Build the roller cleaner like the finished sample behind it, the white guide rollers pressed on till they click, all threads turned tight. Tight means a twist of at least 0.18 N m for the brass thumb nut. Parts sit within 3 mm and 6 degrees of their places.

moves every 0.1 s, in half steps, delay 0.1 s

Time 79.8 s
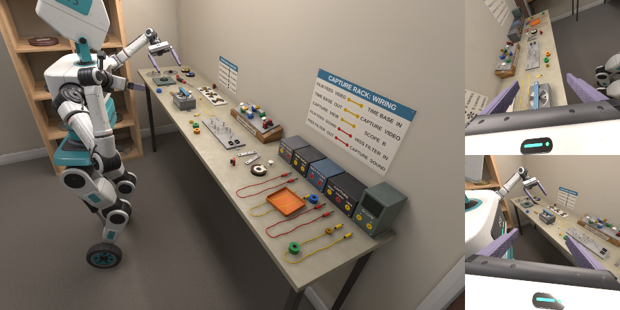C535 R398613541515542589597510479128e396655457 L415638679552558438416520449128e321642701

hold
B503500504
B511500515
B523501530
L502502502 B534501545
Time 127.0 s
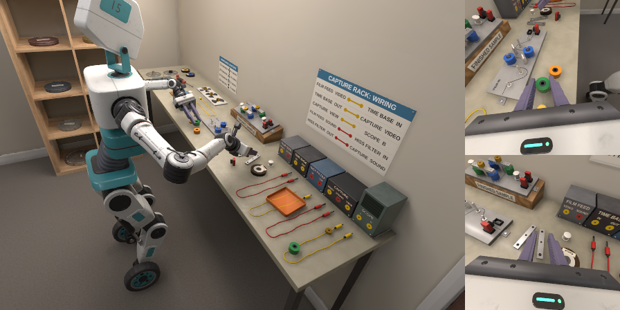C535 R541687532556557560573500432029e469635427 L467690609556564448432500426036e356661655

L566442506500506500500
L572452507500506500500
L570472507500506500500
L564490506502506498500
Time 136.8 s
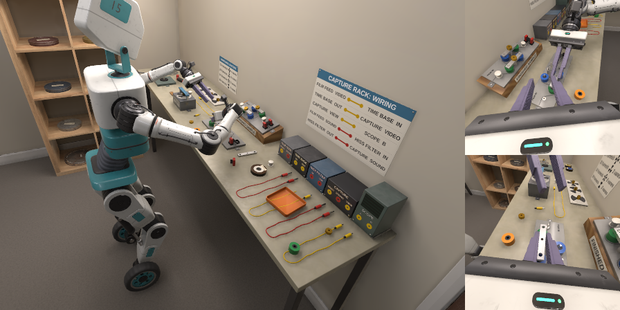C535 R490684606460557572588500548017e489648487 L482663625570557457448500415045e367655658

R500510500
R500510500
R500510500
R500510500
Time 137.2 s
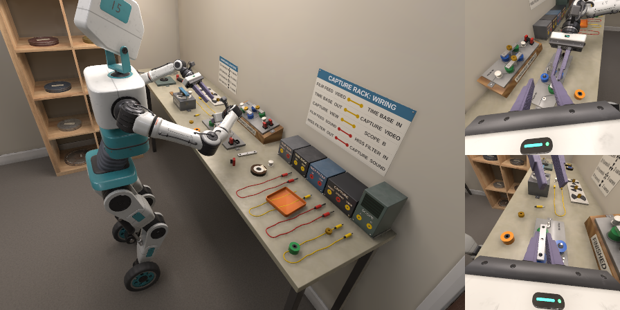C535 R490686606461557572588500548017e489649487 L482663625570557457448500415045e367655658

R500510500
R500510500
R500508500
hold
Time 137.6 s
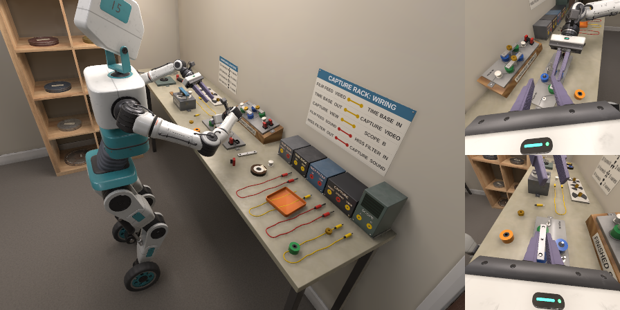C535 R490688606461557572588500548017e489650487 L482663625570557457448500415045e367655658

hold
R500500500500500500510
R500500500500500500507
hold
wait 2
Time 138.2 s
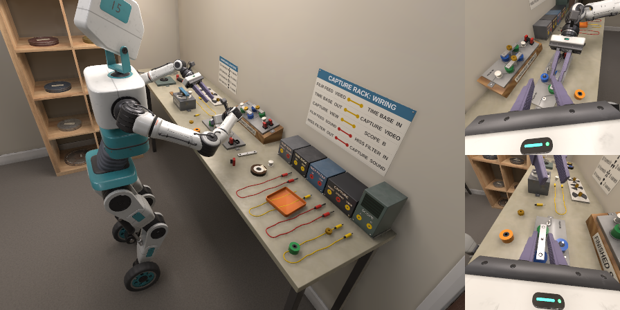C535 R490688606461557572588500548024e489650488 L482663625570557457448500415045e367655658

hold
R502494498 L498502500500500500507
R507472493500502500500 L491508497505504507500
R518450485500508500540 L483518497510510515500
R541454463498520500500 L477526494515514520500
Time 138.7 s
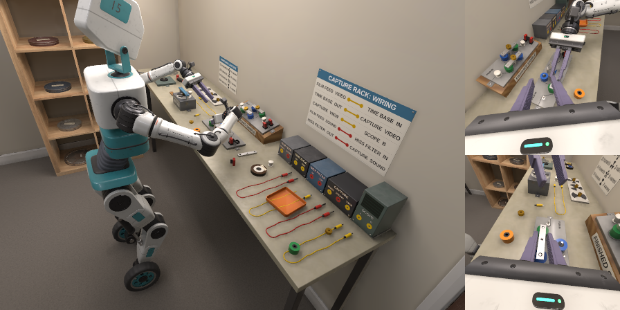C535 R491684605462557572588500547024e490648485 L481664624567561457446500416045e368654659

R566470441498530500500 L470532493518516523500
R576488431500536500500 L468532493520516525500
R580500429500538500500 L467532495520518525500
R580504429500538500500e490482423 L467532497522518525500
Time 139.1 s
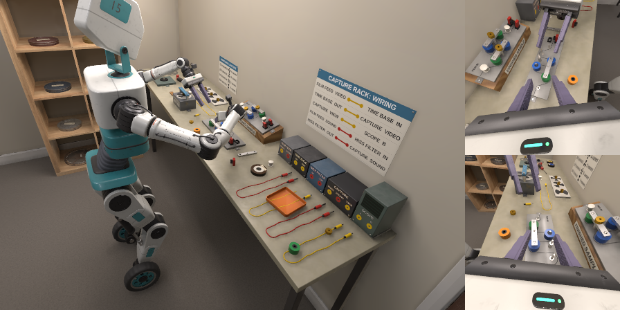C535 R507679590482558579598500522064e489644468 L474671623547579460435501424052e374650659

R579504427500538500500 L467532495522518525500
R579504425498536500500 L467532495522516523500
R579504425498536500500 L467532497524516523500
R577504423498538500500 L467530499525518520500
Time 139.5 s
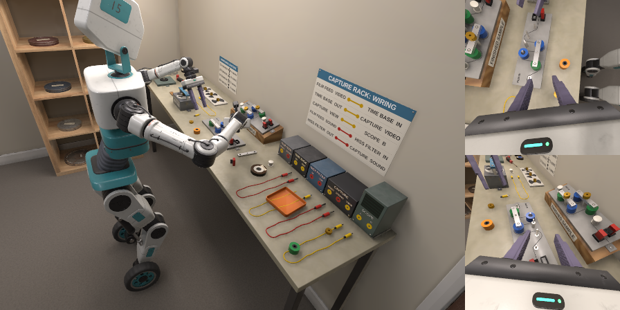C535 R525680574505559581600500494064e486640453 L466678622528591470426501433052e381647658

R572504420498538500500 L467528499525518520500
R570504416500538500500 L469528499525518520500
R567504412500538500500 L469528499525518520500e527484494
R564506409498538500500 L469526499525516518500e520476499
